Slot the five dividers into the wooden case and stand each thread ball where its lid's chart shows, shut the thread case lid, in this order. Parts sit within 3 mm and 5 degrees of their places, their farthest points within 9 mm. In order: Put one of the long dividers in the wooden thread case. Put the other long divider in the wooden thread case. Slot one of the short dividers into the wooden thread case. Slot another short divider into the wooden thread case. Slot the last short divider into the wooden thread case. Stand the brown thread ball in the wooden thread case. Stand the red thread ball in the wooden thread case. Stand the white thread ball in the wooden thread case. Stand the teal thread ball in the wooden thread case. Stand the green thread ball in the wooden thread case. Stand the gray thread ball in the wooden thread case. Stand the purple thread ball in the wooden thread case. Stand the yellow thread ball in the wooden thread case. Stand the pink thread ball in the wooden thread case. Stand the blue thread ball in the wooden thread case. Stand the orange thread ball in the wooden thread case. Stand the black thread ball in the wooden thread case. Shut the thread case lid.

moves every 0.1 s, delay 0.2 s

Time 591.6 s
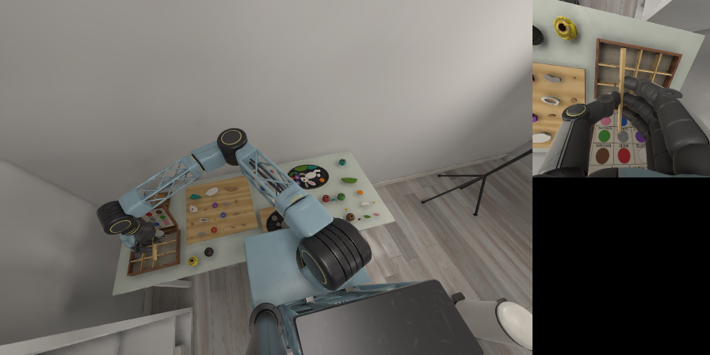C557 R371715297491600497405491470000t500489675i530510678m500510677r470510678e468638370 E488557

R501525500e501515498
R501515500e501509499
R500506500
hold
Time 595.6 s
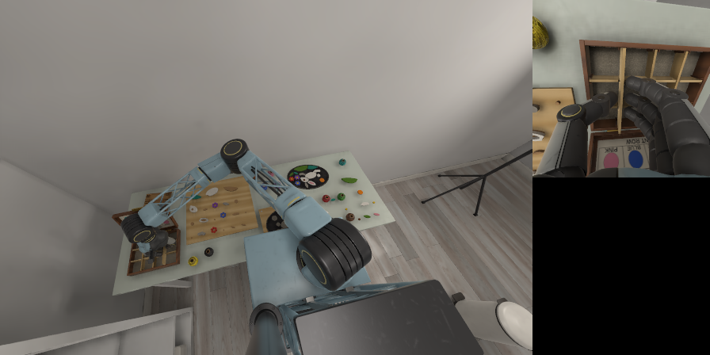C557 R371734297489599496403488477012t500481676i530516678m500516678r470516678e469647369 E488557

R501489500501500499500
R503485501502500495500
R505485501502500492500e488488493
R509491501502500491500e491494494
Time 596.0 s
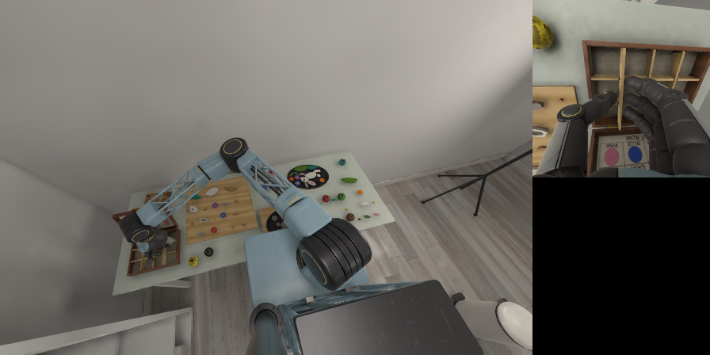C557 R371731297490599497403489477012t500481676i530517678m500516678r470516678e469645369 E488557

R510498502501500493500e494497496
R506502502501500496500e497498498
R502504501
hold
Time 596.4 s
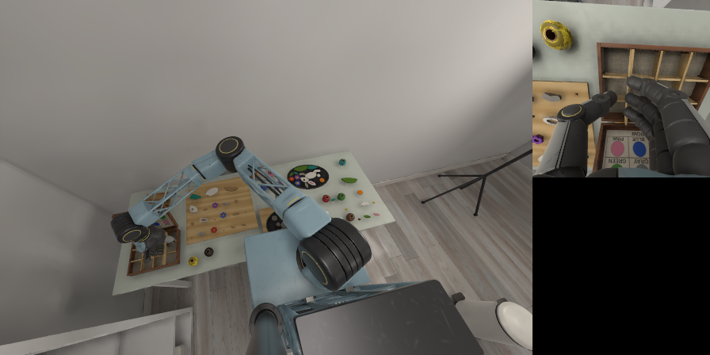C557 R375728298500600499403500477012t500481676i530517678m500516678r470516678e465641368 E488557

hold
Ri500501500
hold
R500501500
R500503500
R500505500
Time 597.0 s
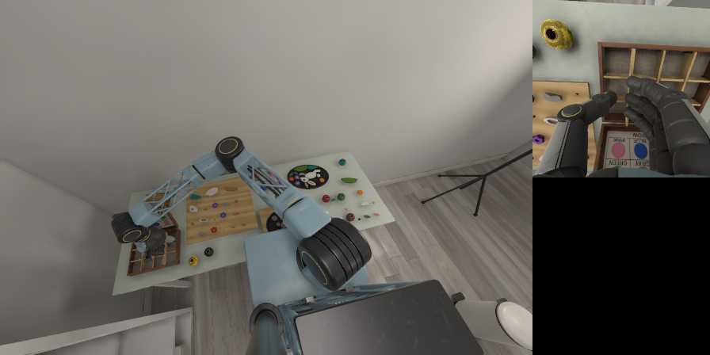C557 R375729298501600500403501477012t500481676i530516678m500516678r470516678e465642367 E488557

R500507500m500501501r500501501
R500507500
R500507500r500502501
R500507500i500502501
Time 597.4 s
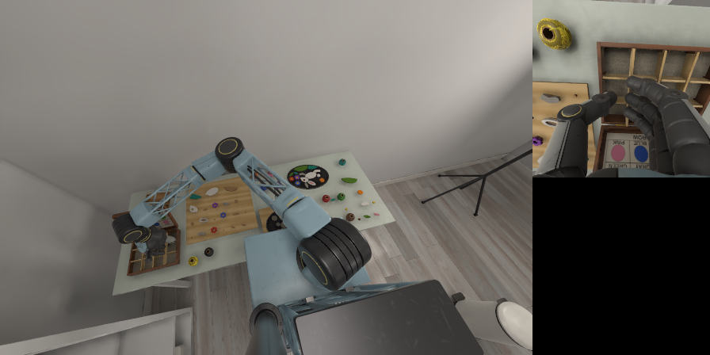C557 R375731298501600500403501477012t500481676i530517678m500516678r470516678e465642367 E488557

R500507500m500502501
R500507500
R500506500r500502501e502507500
R500506500
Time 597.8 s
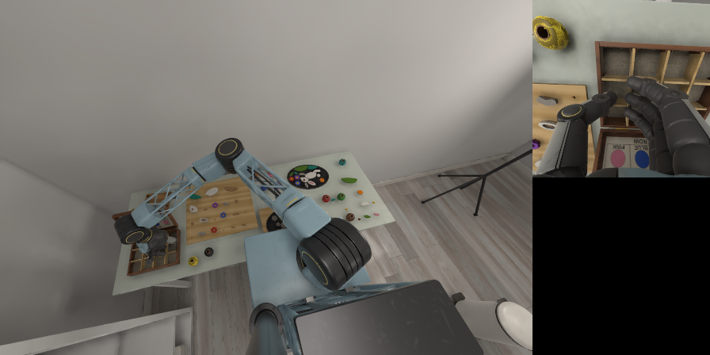C557 R375733298501600500403501477012t500481676i530517678m500516678r470516678e465643367 E488557

R501508500
R501509500m500503501r500503501
R501509500
R500500500
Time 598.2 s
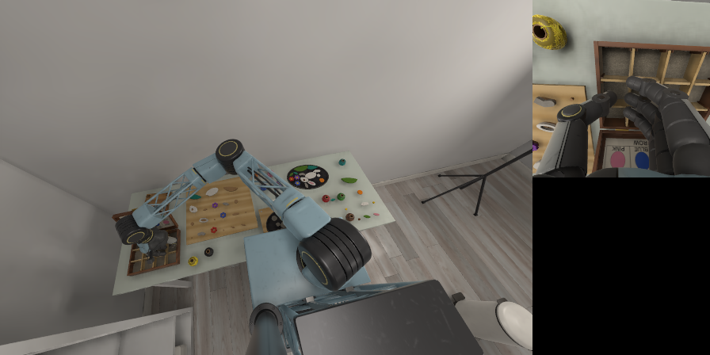C557 R375734298500600500403500477011t500481676i530516677m500515678r470515677e465645367 E488557

R500500500500500499500m500505502r500505502
Ri500502501
Ri500501500m500503501
Ri500499500
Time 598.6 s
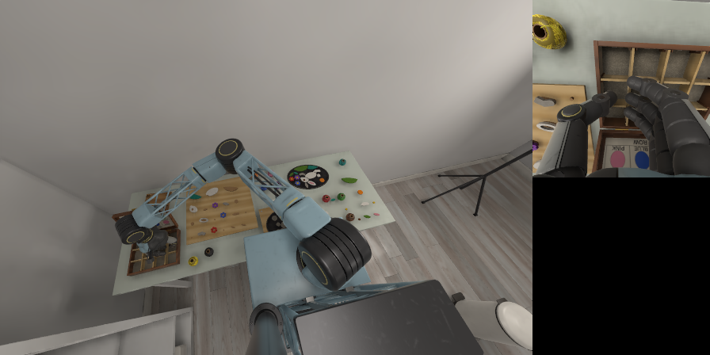C557 R375734298500600500403500477013t500481676i530518678m500517678r470517678e465644367 E488557

Ri500499500m500502500
R501500500t500498500i500501500m500504500r500506501
R501495500t500494500i500506500m500508500r500510501
R501488500t500491500i500509500m500509500r500514501
R500479500t500489500i500511500m500509500r500511500e501492502
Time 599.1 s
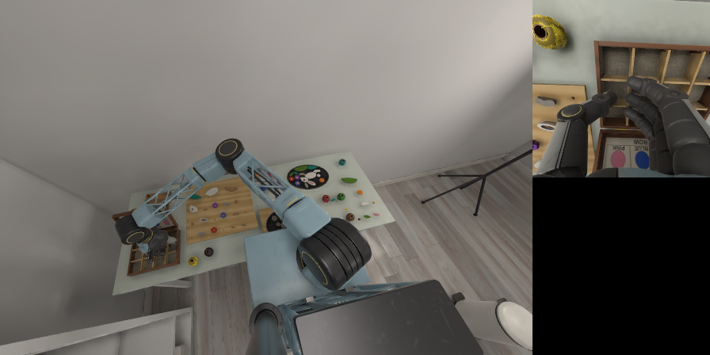C557 R375733298500600500403500477016t500480676i530518678m500520678r470519678e465643367 E488557

R500476500t500489500i500510500m500508500r500507499
R500480500
R500487500
R500493500
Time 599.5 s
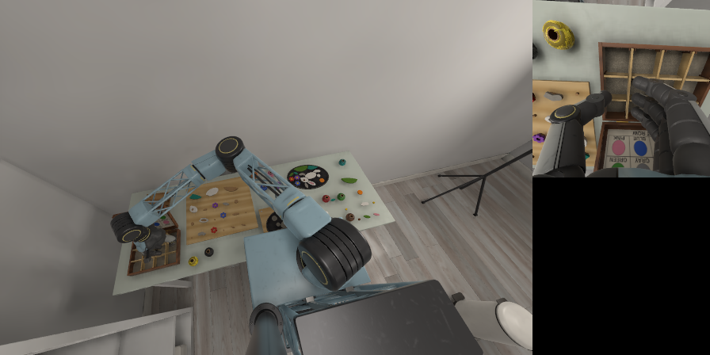C557 R375727298500600500403500477036t500470676i530529678m500529678r470531679e465641368 E488557

hold
hold
hold
hold
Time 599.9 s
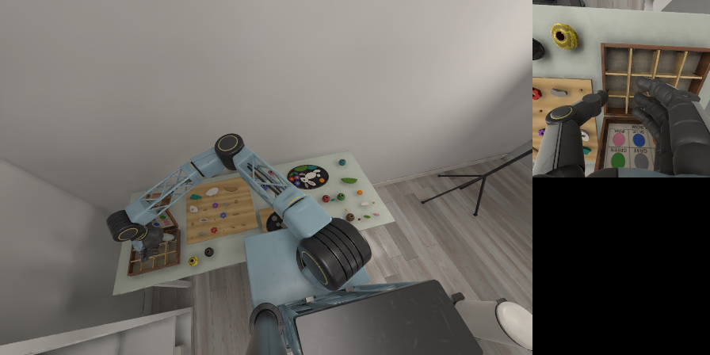C557 R375723298501600500403501477043t500466676i530532678m500532678r470533678e465638368 E488557

R501500500
R501500501
R500500503 B498500501
R499500504 B496500501
R499500505 B495500502
R499499507e504502503 B494500502
R499500511e504502503 B492500503
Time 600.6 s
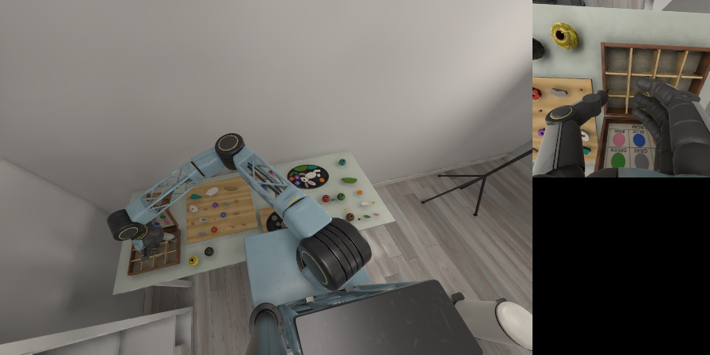C557 R375724299501600500403501477043t500466676i530532678m500532678r470533678e466638368 E488557

R499500512500501500500e505500504 B490500503
R499499513e505499504 B489500503
R499500515e505499504 B488500504
R499500518e507501505 B486500504
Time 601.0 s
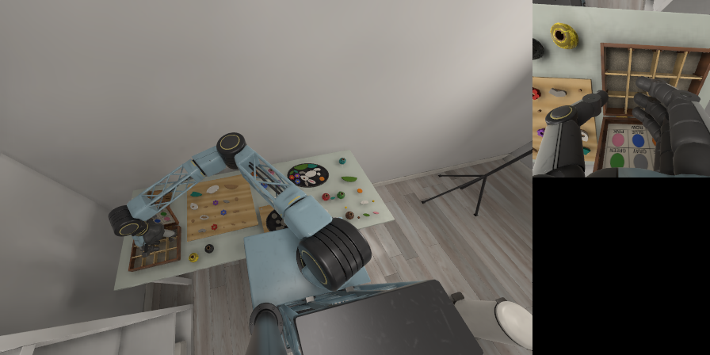C557 R374723303501600500402501478043t500466676i530532678m500532678r470533678e468638369 E488557

R499500518500501500500 B485500505
R499499520 B484500505
R499500521500501500500 B484500505
R499500522e507501505 B484500505
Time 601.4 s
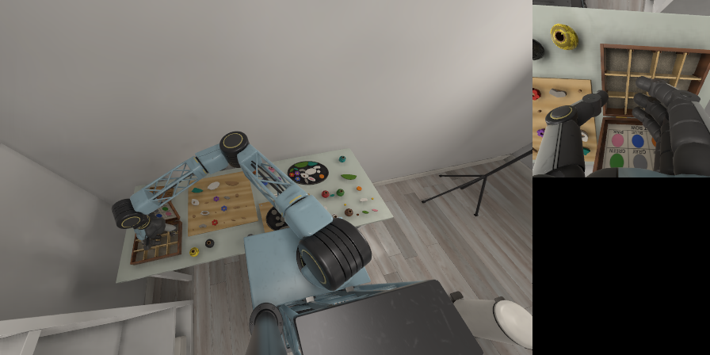C557 R374723310501600499402501479043t500466676i530532678m500532678r470533678e470638372 E488557

R499500523500501500500e509502506 B483500505
R498500524e507499505 B482500506
R499499524501501500500e507498505 B482500505
R499499523501501500500e508500505 B483500506
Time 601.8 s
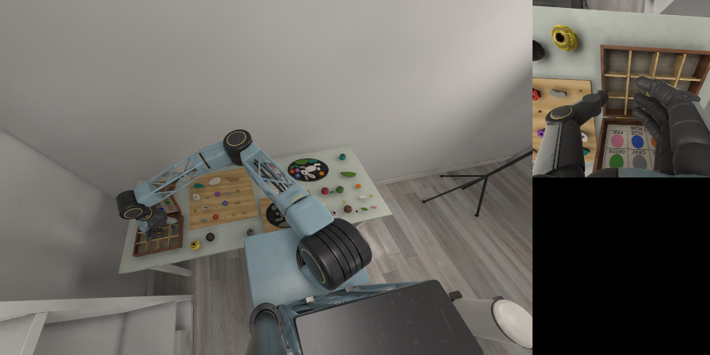C557 R373723320501600499402501480043t500466676i530532678m500532678r470533678e474637373 E488557

R499500524500502500500 B483500505
R499500523 B483500505
R500500522500501500500 B483500505
R500499522e506500504 B484500506
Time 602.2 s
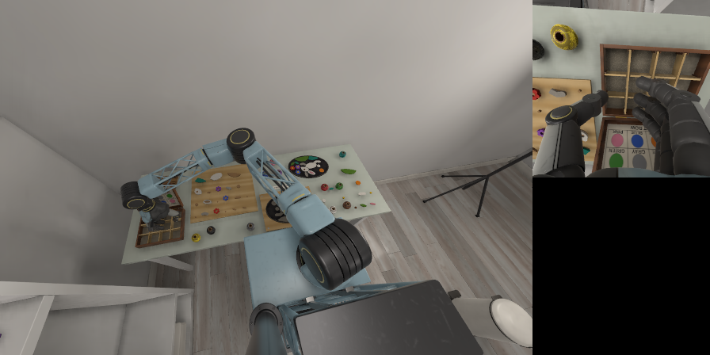C557 R373723328501600499402501482043t500466676i530532678m500532678r470533678e476637376 E488557

R500500521500501500500e507502504 B485500505
R500500519e508503504 B486500504
R501500519501502500500 B487500504
R501500517 B488500504
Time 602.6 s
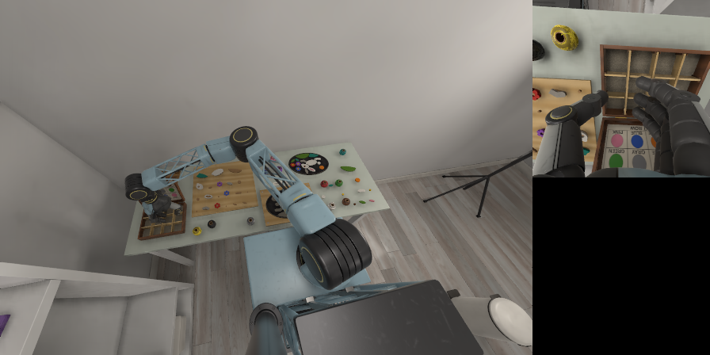C557 R373723337501600499402501483043t500466676i530532678m500532678r470533678e479637378 E488557

R500500515 B490500503
R501500513 B491500502
R501499512500501501500 B493500502
R501499509 B494500502
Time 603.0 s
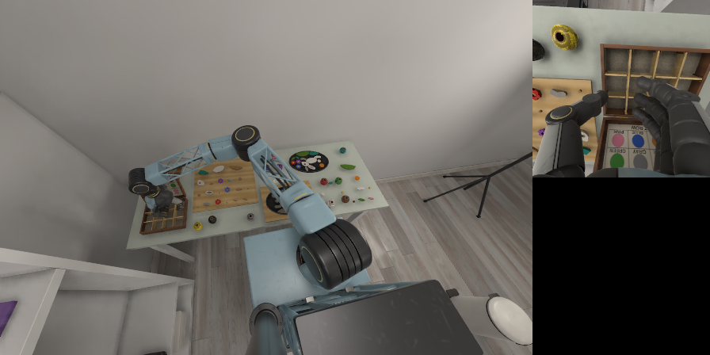C557 R373723344501600500401501484043t500466676i530532678m500532678r470533678e481637379 E488557

R501499506e504503502 B496500502
R501501504 B497500501
R501501503
R501500503500501500500
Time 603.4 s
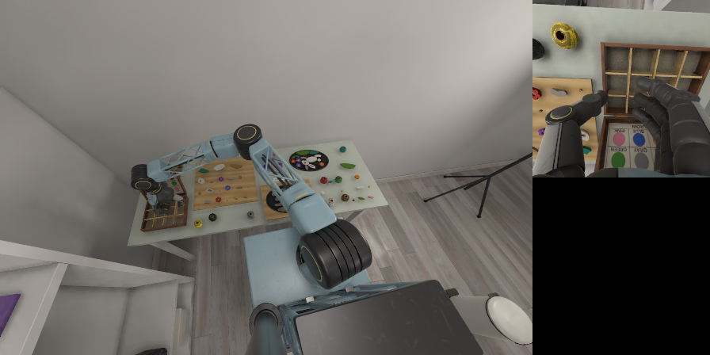C557 R373723348501600500401501485043t500466676i530532678m500532678r470533678e483636380 E488557

hold
hold
hold
R506497500
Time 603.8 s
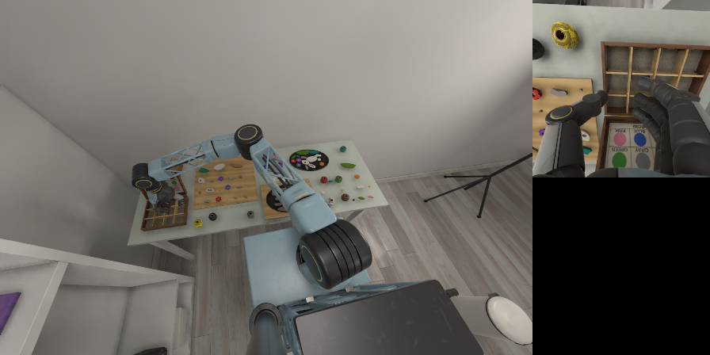C557 R373723349501600500401501486043t500466676i530532678m500532678r470533678e483637380 E488557

R513495501
R525494503e523496512
R536496504e533497516
R547497505e543497519
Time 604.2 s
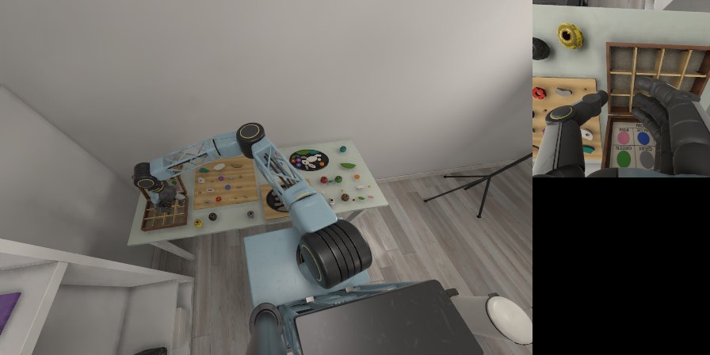C557 R378722350500600500401500486043t500466676i530532678m500532678r470533678e488635383 E488557

R554498506e548498519
R557498506e552498518
R558499506e551498515
R558499506e553497513
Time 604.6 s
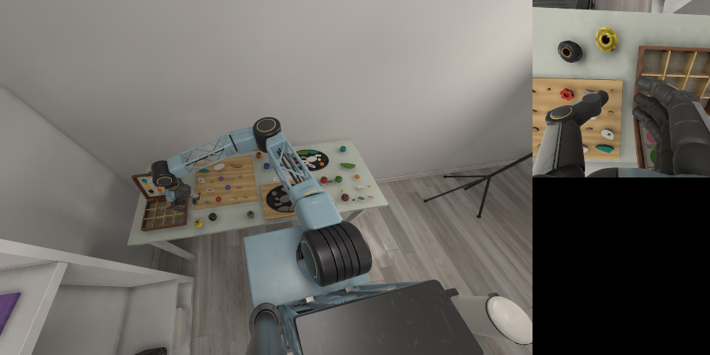C557 R399721352500600500401500486043t500466676i530532678m500532678r470533678e507634390 E488557

R558500506e554495511
R558500507e554497508
R558500507e556495506
R558501507e556496503
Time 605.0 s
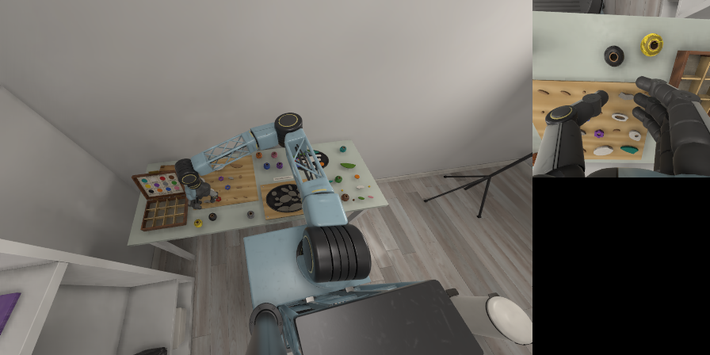C557 R420721354499600500401499486043t500466676i530532678m500532678r470533678e524633394 E488557

R558501507e556496500
R558501507e557496497
R558500507e560492495
R558500507e561491492
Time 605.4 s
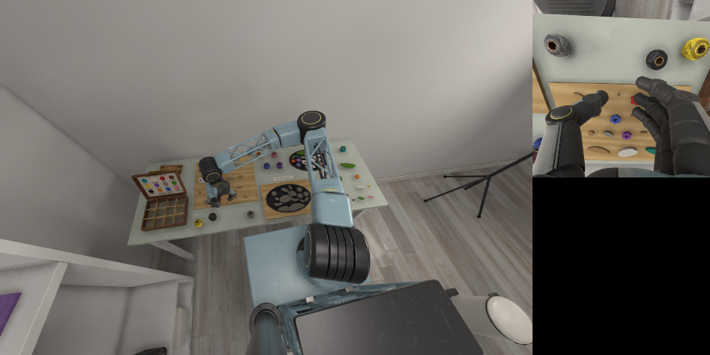C557 R444721356500600500401500486043t500466676i530532678m500532678r470533678e548632395 E488557

R558500508e561493488
R557500508e561491485
R557501508e559492481
R557500508e560490478
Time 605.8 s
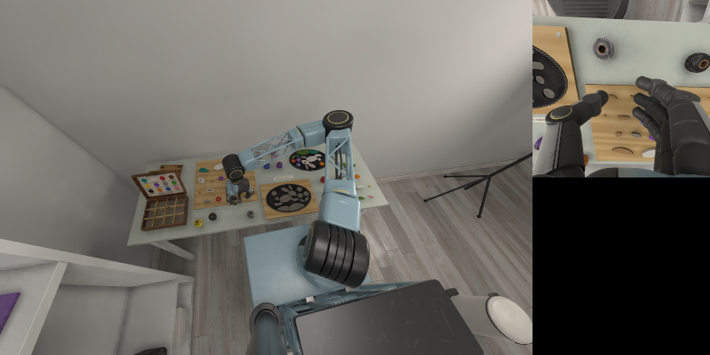C557 R468721359500600500401500486043t500466676i530532678m500532678r470533678e573629392 E488557

R557499509e560488474
R557501508e560490470
R557500508e557488466
R557501507e558487462
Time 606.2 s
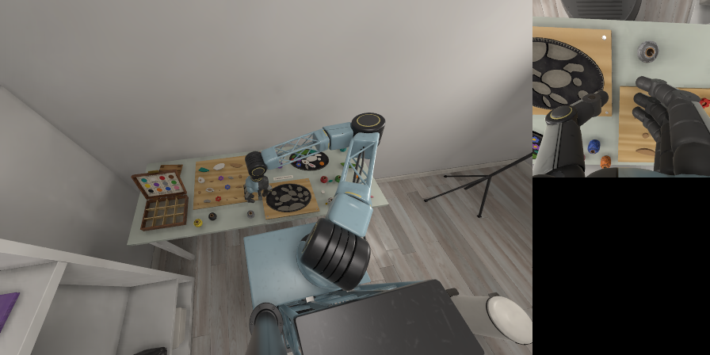C557 R491721363500600500401500486043t500466676i530532678m500532678r470533678e599625382 E488557

R557500508e554484459
R557499507e551483456
R558499507e550484452
R557500506500499500500e546485449
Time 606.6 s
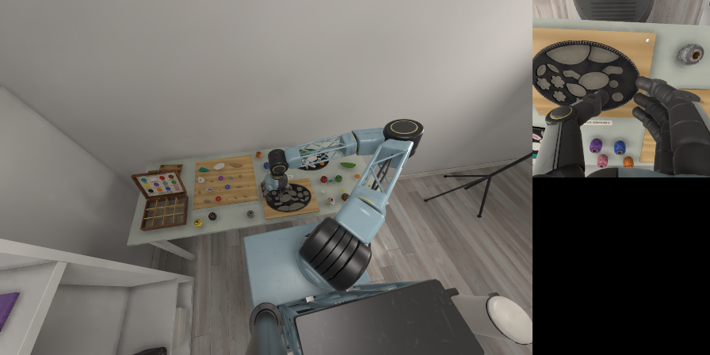C557 R515721366500600500401500486043t500466676i530532678m500532678r470533678e623620366 E488557

R557499506e541484448
R557500506e538481447
R557500505e533483447
R558499504e529483446
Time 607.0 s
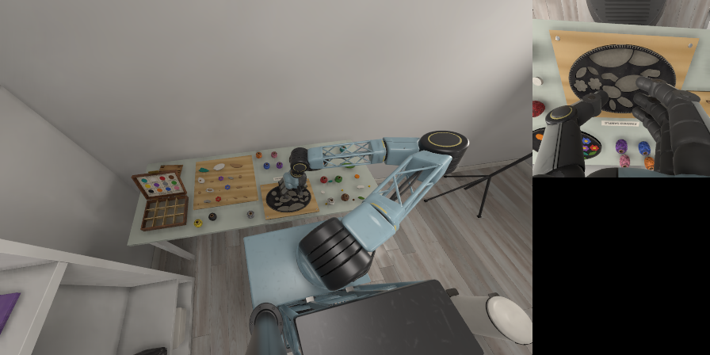C557 R538721368500600499401500485043t500466676i530532678m500532678r470533678e642614345 E488557

R557499503e526486446
R558500503e522485447
R558500502e518485449
R557500501e516486450
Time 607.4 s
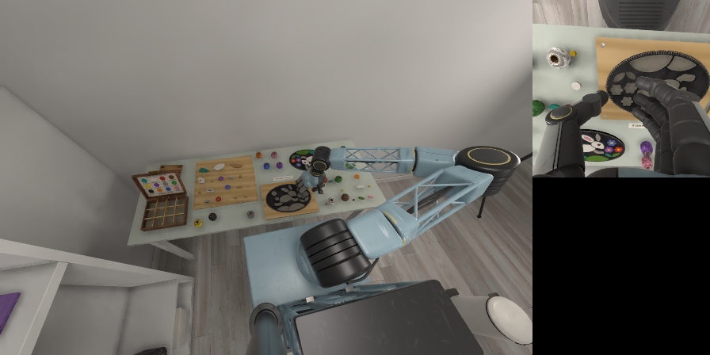C557 R562721370500600499401500485043t500466676i530532678m500532678r470533678e655607323 E488557

R557500500e513488451
R557500499501500500500e510489452
R558500499e508490454
R557501498e505492460
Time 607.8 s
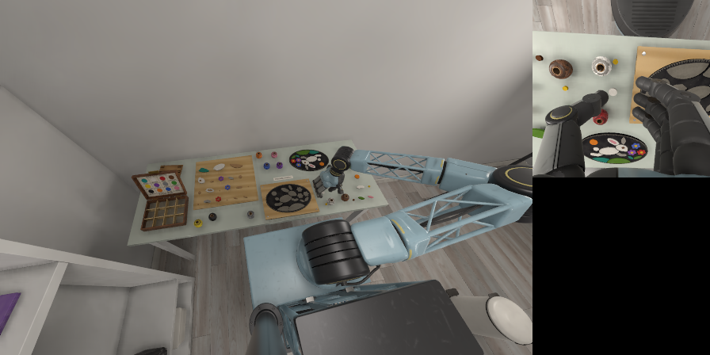C557 R589721369499600499401499485043t500466676i530532678m500532678r470533678e663601296 E488557

R554503498e504495465
R547503498e503497471
R539504498e502500479
R525507499e501502490
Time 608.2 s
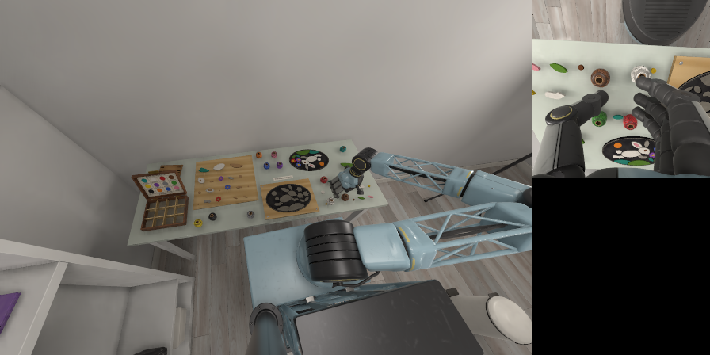C557 R609722369499600500401499485043t500466676i530532678m500532678r470533678e664599284 E488557

R514507500e501503495
R505505500
hold
hold
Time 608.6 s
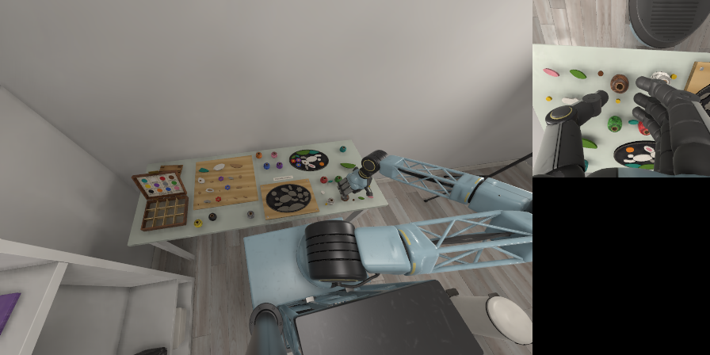C557 R619724368499600500401499485043t500466676i530532678m500532678r470533678e665600277 E488557

hold
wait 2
R499500500
hold
hold
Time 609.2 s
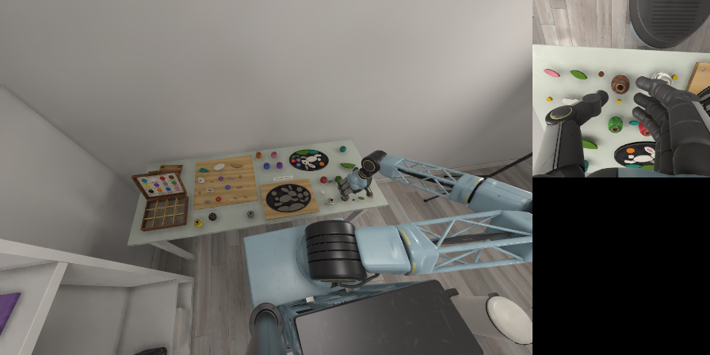C557 R619724368500600500401500485043t500466676i530532678m500532678r470533678e665600278 E488557

hold
R500506500
R501512500
R501520500e502515505
R501523500e503518504
R501520500e502516504
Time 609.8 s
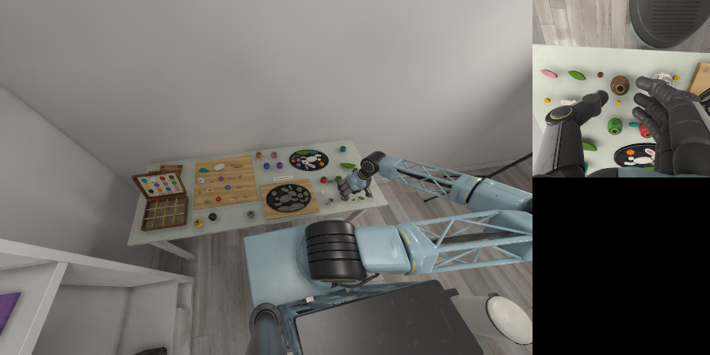C557 R619728368500600500401500485043t500465676i530532678m500532678r470533678e666603279 E488557

R501514500e501511503
R500507500
hold
hold
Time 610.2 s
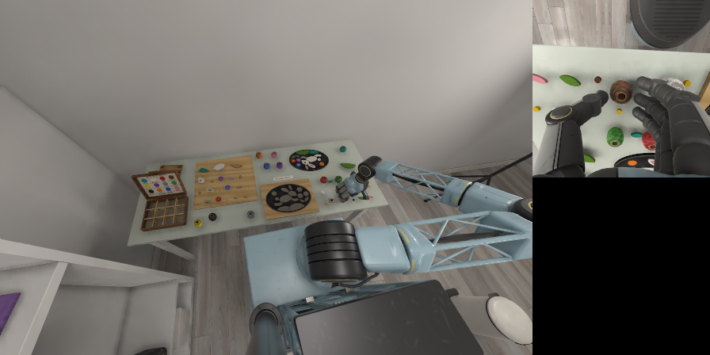C557 R619735368500600500401500485043t500466676i530532678m500532678r470533678e666607280 E488557

hold
Rt500504500i500496500m500496500r500496500
R500500500t500508500i500492500m500493500r500493500
Rt500511500i500489500m500490500r500490500
Rt500508500i500494500m500493500r500489500
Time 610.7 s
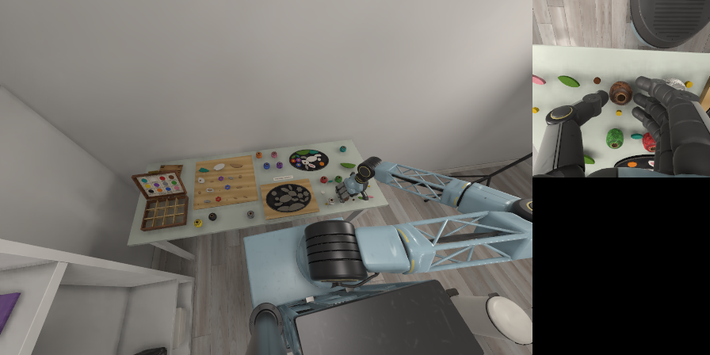C557 R619735368500600500401500485037t500468676i530529678m500529678r470530678e666608280 E488557

Rt500500499i500494500m500500499r500495500
Rt500503499i500499500m500497499r500499500
Rt500506498i500498499m500495498r500500499
Rt500508498i500498499m500494499r500499499
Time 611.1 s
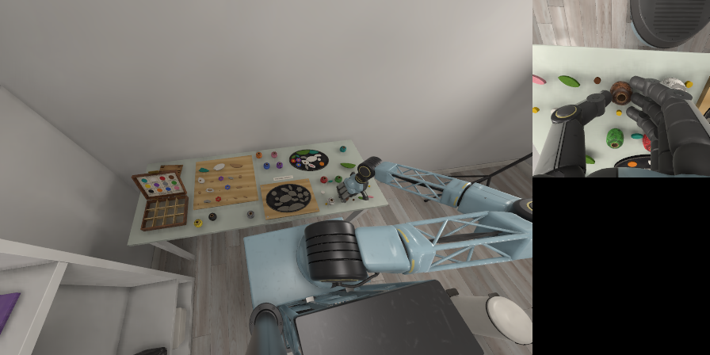C557 R619735368500600500401500485032t500472676i530522679m500527679r470521678e666607280 E488557

hold
hold
R499493500m500493498
R496486500t500505499
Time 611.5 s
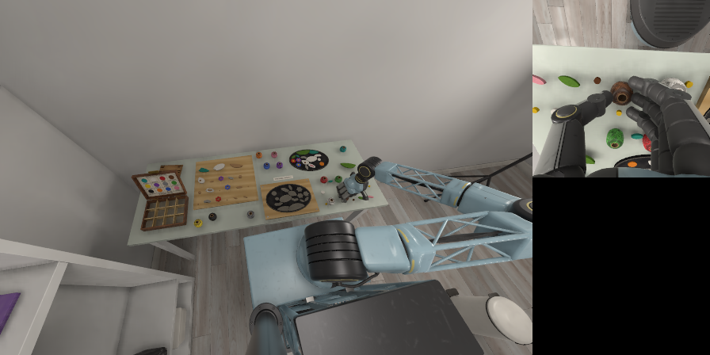C557 R619735368500600500401500485031t500474676i530520678m500528679r470521677e666608280 E488557

R486478500e498486501
R475474501e497486507
R462474501e496486515
R453476501e494488524
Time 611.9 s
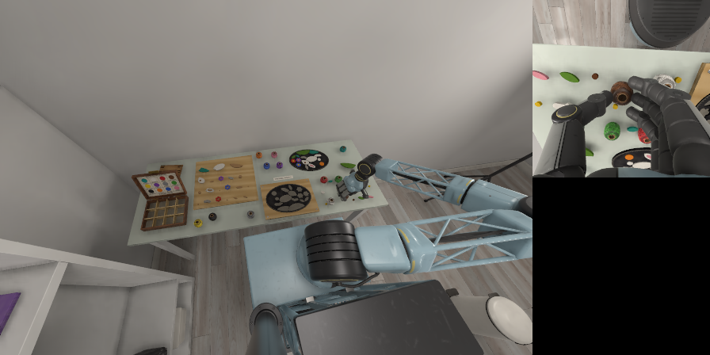C557 R615729368500600500401500485030t500474676i530520678m500528679r470521677e666604280 E488557

R447480500e494492529
R446484500500498500500e493495534
R445488500500497500500e493499537
R444491500500497500500e491502542
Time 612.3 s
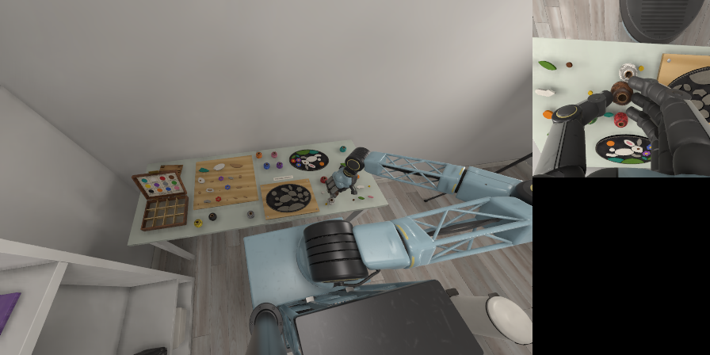C557 R596720369500600500401500485030t500474676i530520678m500528679r470521677e664599289 E488557

R443494499499497501500e489505546
R443495499499497501500e486507549
R443497500499496501500e483509552
R443498499500496500500e480510554
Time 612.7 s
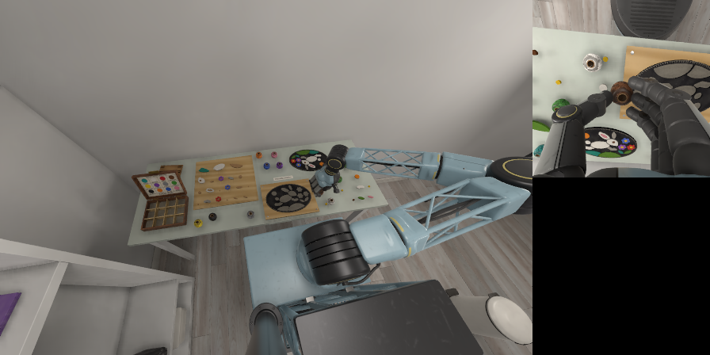C557 R570716369500600500402500480030t500474676i530520678m500528679r470521677e658600311 E488557

R443499499500496500500e477511555
R443500498500496501500e473512554
R443500499500496501500e468512555
R443500499500496500500e464512556
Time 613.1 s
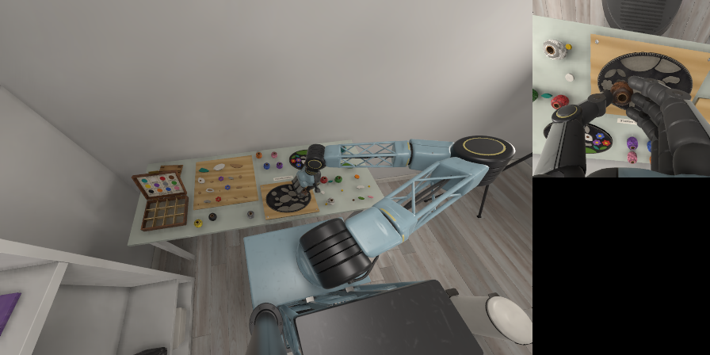C557 R547715368500600500403500474030t500474676i530520678m500528679r470521677e648604334 E488557

R443501499500495500500e459513555
R443501499500495501500e457513551
R444501499500496501500e454513548
R444501498500496501500e451513545
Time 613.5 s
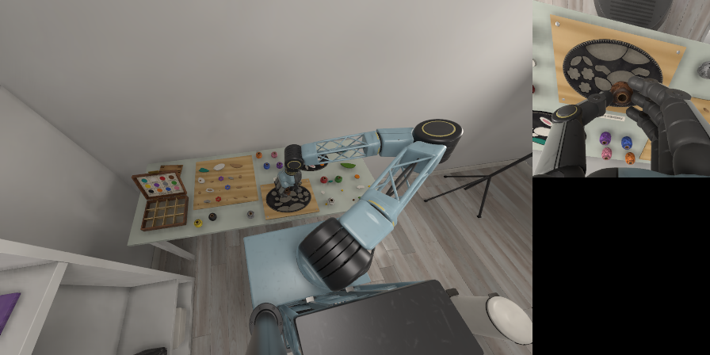C557 R526716368501600500405501469030t500474676i530520678m500528679r470521677e636607352 E488557

R443502498500495501500e446512543
R443501498500495500500e446513540
R443501498500495500500e443511537
R443502498500495501500e442510532
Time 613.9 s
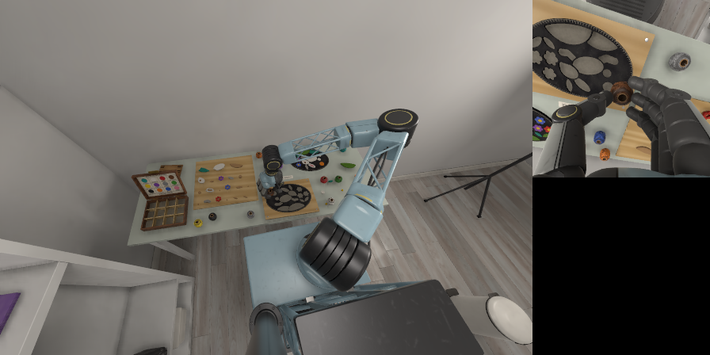C557 R503716367500600500407500463030t500474676i530520678m500528679r470521677e616613371 E488557

R444501499500495501500e443510527
R444502498500496501500e443512523
R444501497500496501500e441509520
R443500498500495501500e442507518
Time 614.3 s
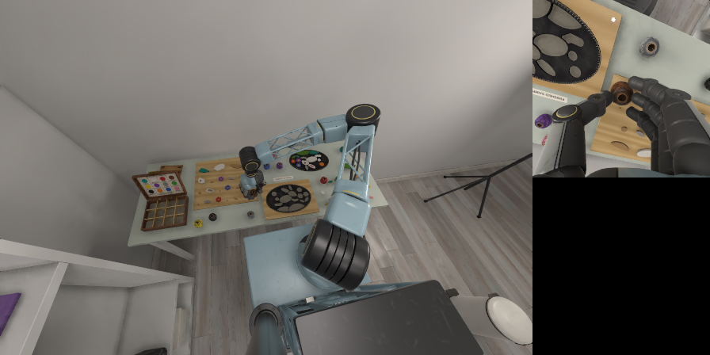C557 R479717367501600500410500457030t500474676i530520678m500528679r470521677e592616386 E488557

R443500497500495501500e441508514
R444501498500496501500e444506511
R444502497500496501500e445508508
R443499498501496501500e443505505
